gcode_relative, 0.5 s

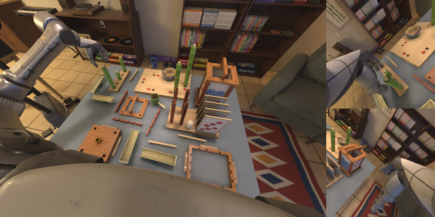R 472 -438 416, 0 0 -100, 99 17 0, 104, tips 9 -10 133, 25 112 135, 6 113 135, -11 113 131. L 621 488 230, 0 0 -100, -97 25 0, 53, tips 13 -16 134, 25 -86 136, 7 -85 136, -11 -86 132. Base. Head 12 55. Camera 125 15 597, 56 12 -82, 21 -98 0

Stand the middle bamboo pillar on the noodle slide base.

T1 G91 G1 X-0.3 Y-0.3 Z0.0
T2 G91 G1 X-0.3 Y-1.7 Z-44.5 A0.0 B0.0 C0.0 S41.8
T2 M100 (thumb) 0.8 -5.9 -0.1
T2 M100 (index) 0.2 6.4 0.0
T2 M100 (middle) 0.0 7.2 0.0
T2 M100 (ring) 0.0 6.3 0.0
